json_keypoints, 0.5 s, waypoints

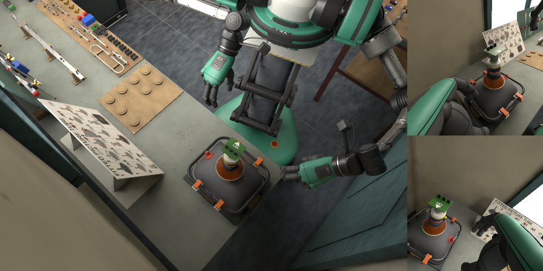R 429 -84 355, 5 14 -99, 95 -30 0, 60, tips 15 9 125, 23 84 126, 6 84 126, -10 40 66, -22 39 59. L 511 197 267, -30 -37 -88, -78 62 0, 62, tips 15 -8 124, 24 -85 126, 6 -85 125, -10 -41 66, -21 -39 60. Base. Camera 932 95 1152, -40 -19 -90, -42 91 0
{"right": {"points": [423.7, -100.8, 473.3, 390.9, -72.4, 354.4, 467.7, -96.5, 354.7], "thumb": [15.0, 8.8, 125.0], "index": [23.4, 84.3, 125.6], "middle": [6.3, 84.3, 125.6], "ring": [-9.8, 40.1, 66.3], "little": [-21.6, 39.4, 59.4]}, "left": {"points": [546.9, 242.0, 372.6, 479.2, 222.5, 267.2, 543.2, 171.8, 267.1], "thumb": [15.2, -8.4, 124.4], "index": [23.5, -85.0, 125.7], "middle": [6.4, -85.1, 125.4], "ring": [-9.9, -40.6, 66.0], "little": [-21.3, -38.9, 59.8]}, "base": [0.0, 0.0, 0.000]}

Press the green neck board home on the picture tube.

{"done": true}
